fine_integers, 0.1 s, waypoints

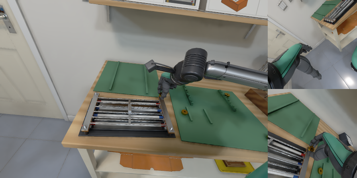R 478 -309 881, 1 -1 -100, 90 -43 2, 17, tips 14 31 124, 23 62 125, 6 64 125, -10 43 55, -22 42 51. L 304 386 1011, 0 1 -100, -86 50 1, 96, tips 15 12 123, 21 -106 124, 4 -106 125, -13 -107 122, -28 -104 102. Base. Head -22 25. Camera 202 -35 1187, 70 -35 -63, -37 -92 10
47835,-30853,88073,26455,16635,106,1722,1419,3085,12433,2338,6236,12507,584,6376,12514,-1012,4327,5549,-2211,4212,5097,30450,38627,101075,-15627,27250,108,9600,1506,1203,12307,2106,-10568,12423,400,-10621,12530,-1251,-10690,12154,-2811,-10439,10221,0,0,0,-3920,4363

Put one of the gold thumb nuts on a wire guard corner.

47835,-30853,87873,26459,16632,103,262,1510,4182,12137,2266,5727,12327,651,5774,12295,-1023,4354,5522,-2172,4216,5113,30454,38680,101048,-15603,27190,106,9600,1506,1203,12307,2106,-10567,12423,400,-10620,12530,-1251,-10690,12154,-2811,-10439,10221,-2,-1,3,-3895,4347
